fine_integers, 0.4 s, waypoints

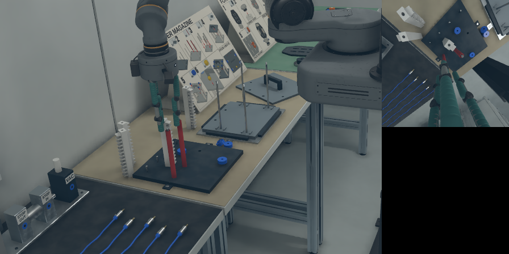R 504 217 176, 0 0 -100, -1 -100 0, 40. Base. Camera -254 1369 841, 46 -77 -45, -88 -46 -10
50361,21700,17556,-31385,124,-53,3967,0,0,0

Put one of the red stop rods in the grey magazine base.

50260,21652,12348,-31445,131,35,2577,0,23,-2
